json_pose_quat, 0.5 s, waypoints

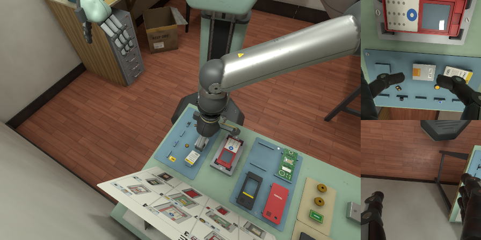R 401 -291 286, 0 0 -100, 0 100 0, 126, tips 0 -75 145, 23 74 147, 0 74 147, -23 74 147. L 504 99 45, -2 0 -100, 98 -18 -2, 48, tips 0 33 129, 23 -101 130, 0 -32 131, -23 -101 130. Base. Camera 825 151 660, -49 -23 -84, -36 93 -5
{"right": {"position": [0.401, -0.291, 0.286], "rotation": [0.001, 0.000, -1.000, 0.000], "gripper": 0.126, "thumb": [0.000, -0.075, 0.145], "index": [0.023, 0.074, 0.147], "middle": [0.000, 0.074, 0.147], "ring": [-0.023, 0.074, 0.147]}, "left": {"position": [0.504, 0.099, 0.045], "rotation": [0.008, -0.767, -0.642, 0.007], "gripper": 0.048, "thumb": [0.000, 0.033, 0.129], "index": [0.023, -0.101, 0.130], "middle": [0.000, -0.032, 0.131], "ring": [-0.023, -0.101, 0.130]}, "base": [0.000, 0.000, 0.000]}

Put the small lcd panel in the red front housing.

{"left": {"position": [0.507, 0.083, 0.028], "rotation": [0.002, -0.767, -0.642, 0.002], "index": [0.023, -0.103, 0.129], "middle": [0.000, -0.033, 0.131], "ring": [-0.023, -0.103, 0.129]}}
